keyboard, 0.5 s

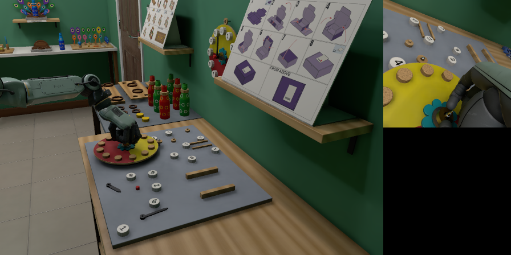R -247 558 1055, 0 100 1, 94 0 -33, 10, tips 22 35 128, 24 76 131, 8 53 83, -13 50 74. Base. Camera 610, 1 42 91, 100 -2 0

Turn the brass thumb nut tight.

> a3 w2 e46 x4
